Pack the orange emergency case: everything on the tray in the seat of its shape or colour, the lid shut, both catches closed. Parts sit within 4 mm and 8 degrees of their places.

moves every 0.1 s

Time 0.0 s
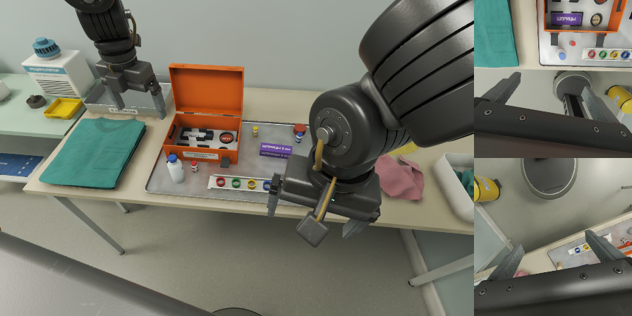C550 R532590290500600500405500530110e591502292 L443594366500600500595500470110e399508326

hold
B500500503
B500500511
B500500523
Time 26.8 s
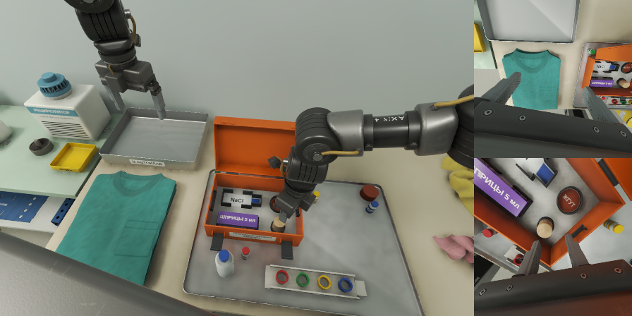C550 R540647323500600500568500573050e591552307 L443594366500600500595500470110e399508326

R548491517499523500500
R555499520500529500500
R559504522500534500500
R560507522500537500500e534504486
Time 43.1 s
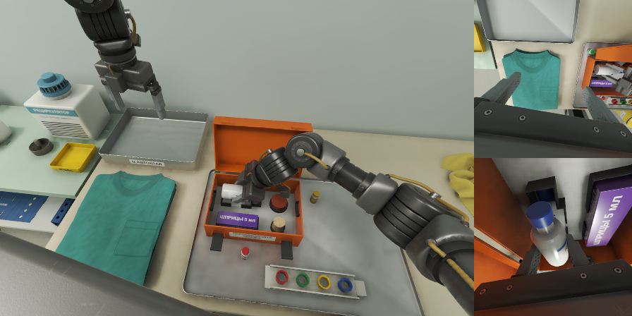C550 R502659345452586517489514402045e584598296 L443594366500600500595500470110e398508326

R501509500
R500510500
R500512500
R500511500
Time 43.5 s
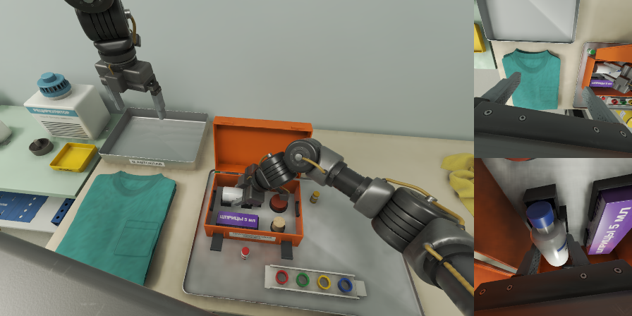C550 R502663345452586517489514402045e583600295 L443594366500600500595500470110e398508326

R500509499
R500505500
hold
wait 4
R501499499
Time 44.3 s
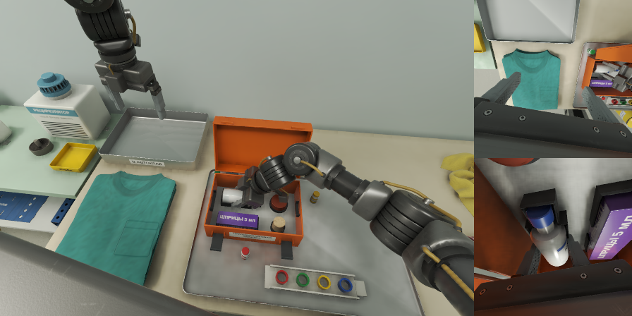C550 R502665345452586517489514402045e583601294 L443594366500600500595500470110e398508326

hold
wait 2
R501500500500500500510
hold
hold
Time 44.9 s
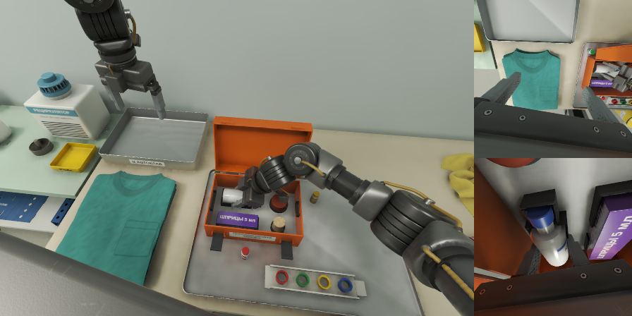C550 R503665345452586517489514402049e583601294 L443594366500600500595500470110e399508326

hold
hold
hold
R500494500
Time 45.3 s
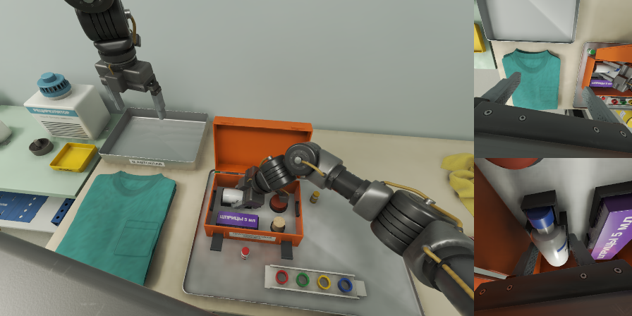C550 R503665345452586517489514402055e583601294 L443594366500600500595500470110e398508326

R500482500
R501469498
R503460495
R509461488499500498520
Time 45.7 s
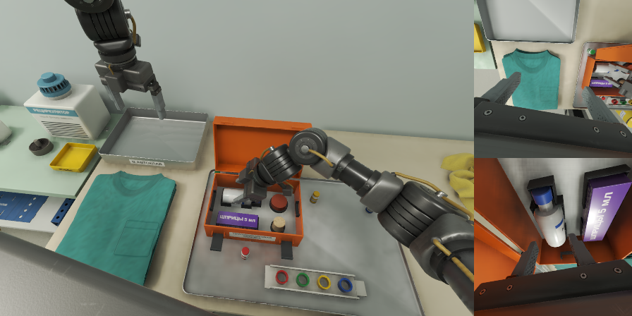C550 R503654344452586518489514402055e585597296 L443594366500600500595500470110e398508326

R517468480498500496500e519477507
R526479469497500493500e528469507
R534488458496501491500e533460507
R540493450495501489500e534453506
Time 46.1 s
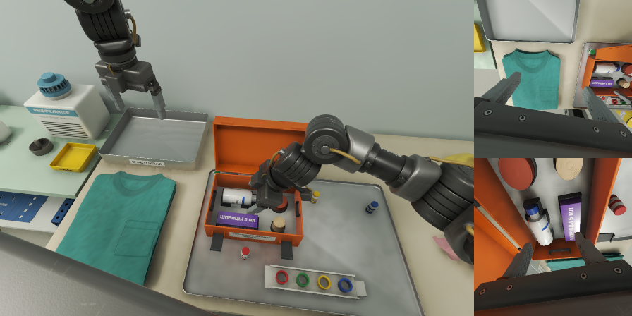C550 R515644331461591515489512401075e596585298 L443594366500600500595500470110e398508326

R543497447494501487500e528449506
R545499445494500486500e521445506
R545501445493501486500e513445506
R545501446493501486500e509457503
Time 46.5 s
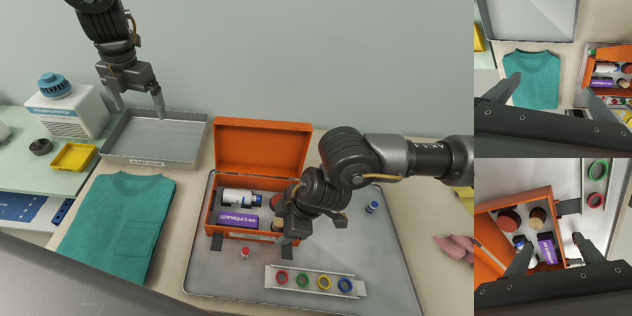C550 R530644312477597510489507401075e605564301 L443594366500600500595500470110e398508326

R546501445493501486500e504460503
R543504448494501488500e502474501
R540511452495501489500e501488501
R531517462496500491500e496499502
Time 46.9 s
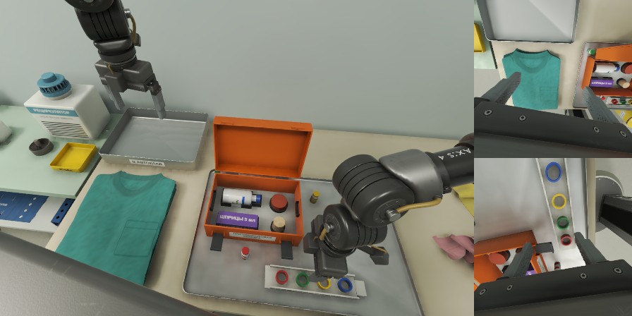C550 R547645291493600503489502401075e607554301 L443594366500600500595500470110e399508326

R521526474497500493500e493509504
R511530486498500496500e494518502
R504530494e498527498
R501524498e499523497
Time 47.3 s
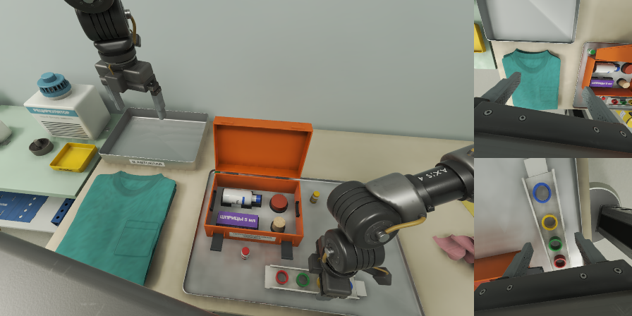C550 R553658284500600500489500401075e605560301 L443594366500600500595500470110e399508326

hold
R501503500
hold
hold
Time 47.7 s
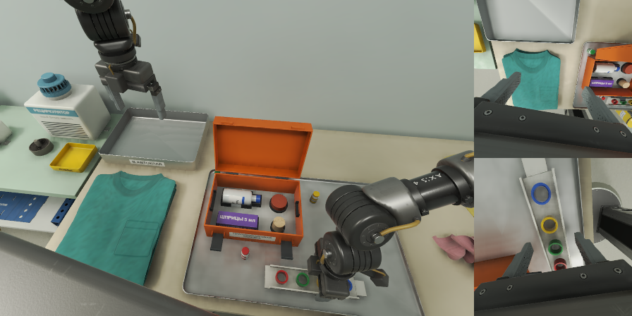C550 R553660284500600500489500401075e605563301 L443594366500600500595500470110e399508326

hold
hold
R499505500500500500495
R498510501
R498516501
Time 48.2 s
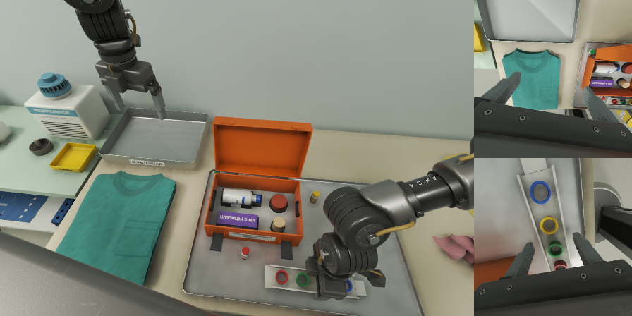C550 R553663284500600500489500401070e605565301 L443594366500600500595500470110e398508326

R499517501500500500495
R499517500
R500513500500500500495
R500509500
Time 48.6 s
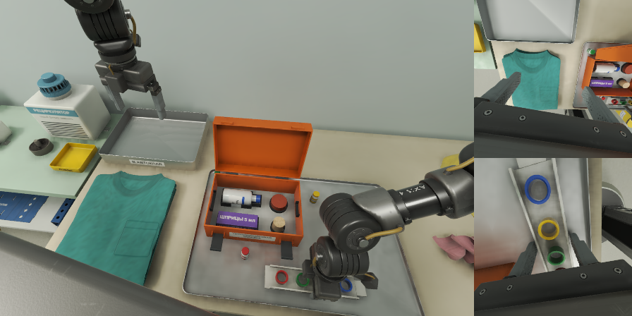C550 R552668284500600500489500401060e605571299 L443594366500600500595500470110e398508326

R500505500500500500495
hold
R500501500500500500495
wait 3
R500490500
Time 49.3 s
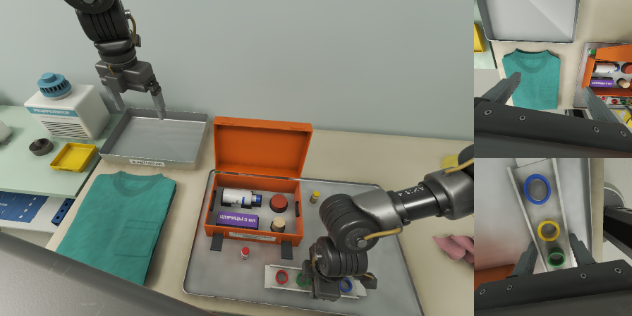C550 R553669284500600500489500401055e605572299 L443594366500600500595500470110e398508326

R500478500
R499464501
R497458502
R494459508e492458508
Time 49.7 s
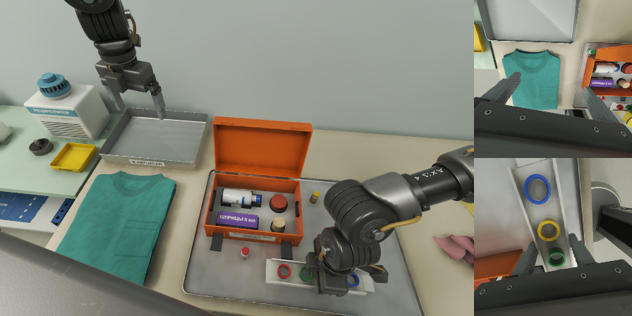C550 R552657285500600500489500401055e604562301 L443594366500600500595500470110e398508326

R488466516
R480473526
R473479535
R469486541
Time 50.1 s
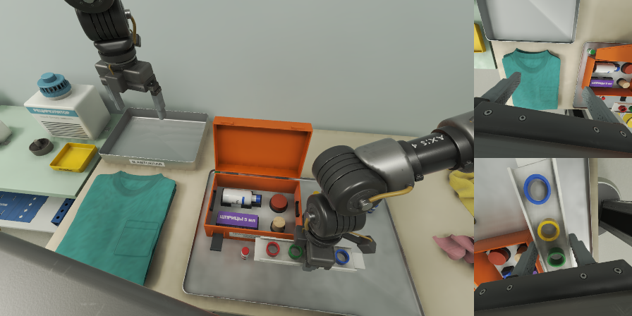C550 R543644297500600500489500401055e598549305 L443594366500600500595500470110e398508326

R466490545
R464494546
R463495549
R464496548e461495507
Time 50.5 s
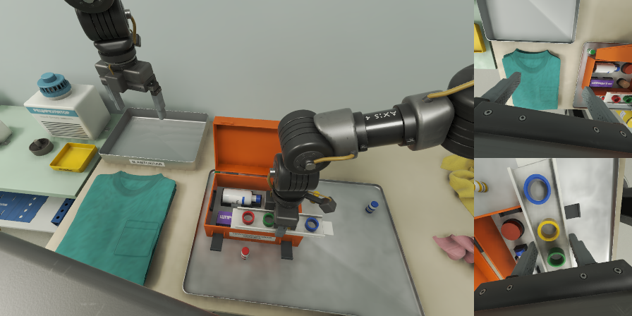C550 R528642316500600499489499401055e585547308 L443594366500600500595500470110e398508326

R464497548
R468501543
R473505535
R484509522
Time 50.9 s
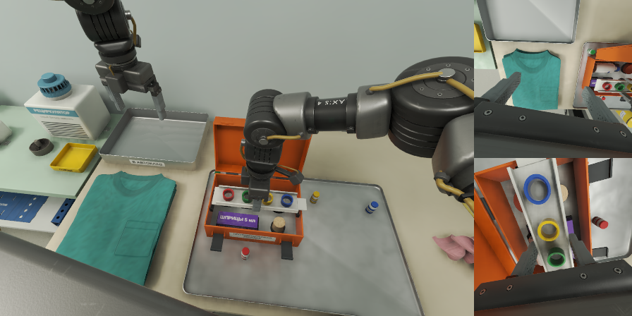C550 R516643332500600499489499401055e568547310 L443595366500600500595500470110e399508326

R493512511
R499510503
hold
hold
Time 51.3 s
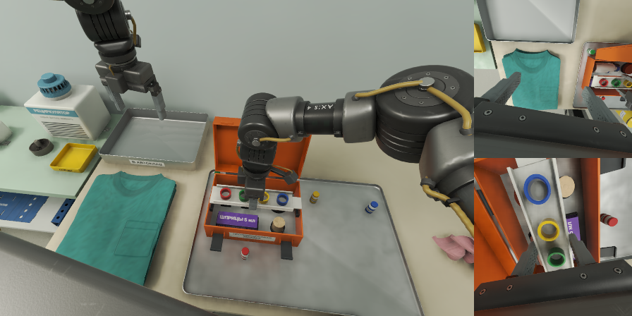C550 R515646334500600500489500401055e564550310 L443595366500600500595500470110e398508326

hold
R498503500501500502500
R496507500501500504500
R496510500501500505500
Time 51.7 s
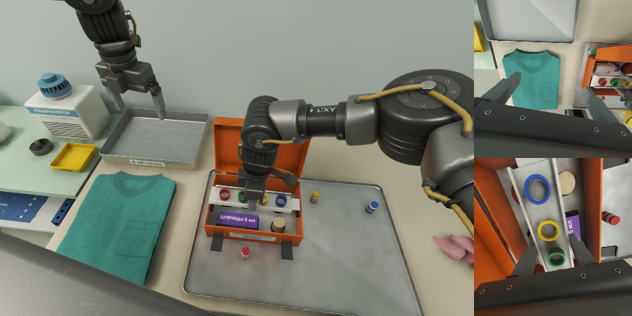C550 R514648334497600501489500401055e566552310 L443595366500600500595500470110e399508326

R499511500501500504500
R502509500
R504506499
R503504499499500498500
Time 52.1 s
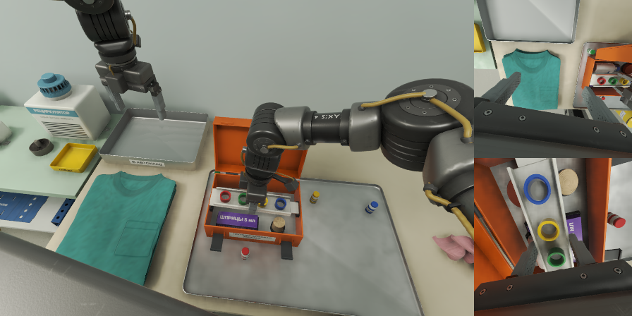C550 R515652333494600501489501401055e568555310 L443595366500600500595500470110e398508326

R502503499499500496500
R500504500500500495500
R500506500500500496500
R500507500
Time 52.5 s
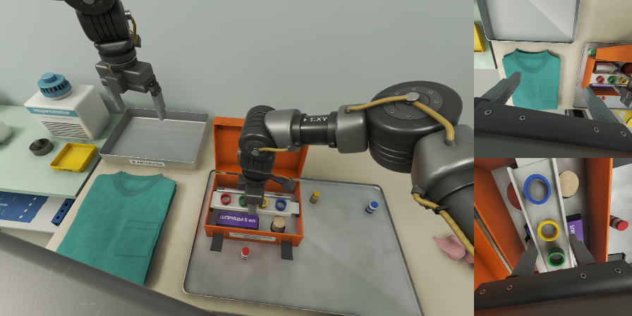C550 R515653333499600500489500401055e564556310 L443595366500600500595500470110e399508326

R501507500
R501506500
R500504500
hold
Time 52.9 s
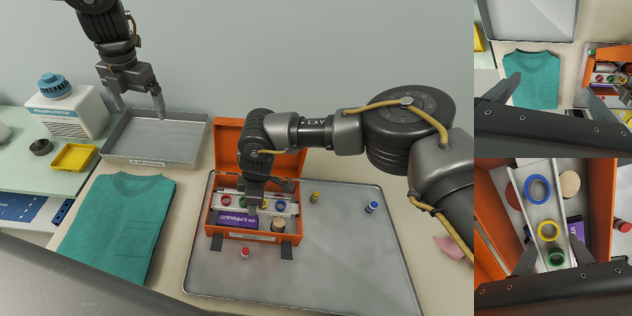C550 R515655334500600500489500401055e563557310 L443595366500600500595500470110e398508326

hold
hold
R500503499500500500510
R500503499500500500509
hold
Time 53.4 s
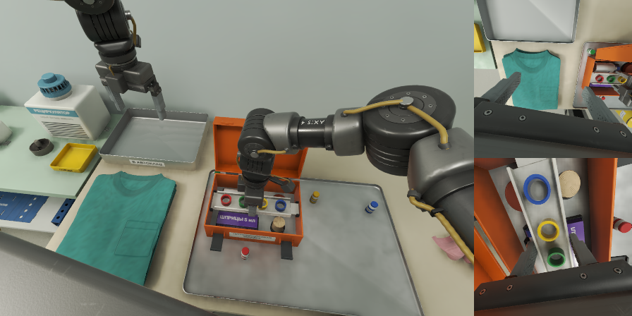C550 R515656334500600500489500401064e563557310 L443595366500600500595500470110e398508326

hold
hold
R500499500
R500492500
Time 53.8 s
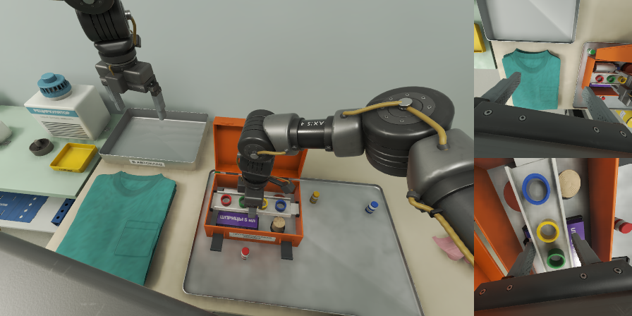C550 R515656333500600500489500401064e563558309 L443595366500600500595500470110e398508326

R500481500
R505473500500500500495e507477501 Le500501500
R513472500500501500500
R526477500500502500500
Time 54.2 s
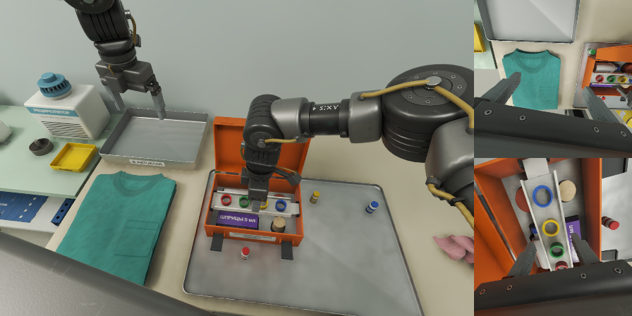C550 R518645333500600500488500401059e567550310 L443594366500600500595500470110e399508326

R542485501500503500500
R556493502500504500495
R562499501500504500500
R564502501499505500495e551495489
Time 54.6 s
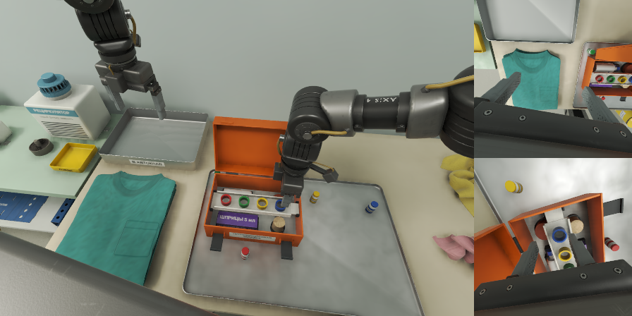C550 R540643334500600501483501402050e585546308 L443594366500600500595500470110e398508326

R564504501499506500500
R564504501500506500495
R563505501500506500500
R565504501500506500496
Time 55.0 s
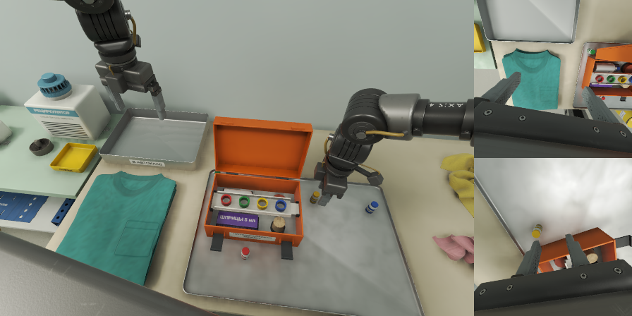C550 R567645335500600500474500403040e606546301 L443595366500600500595500470110e398508326

R564504501500505500500e537497480
R565504502500505499500e536497479
R564504502500505499500e531499480
R562506501500505500500
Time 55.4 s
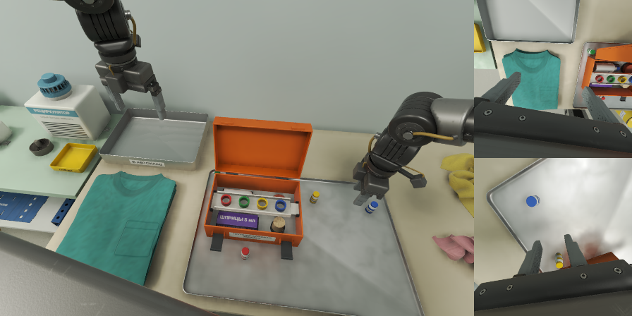C550 R593647336500600500467500406040e621546293 L443595366500600500595500470110e398508326

R556509501500504500500
R545513500500503500500
R528516500500502500500
R513513501
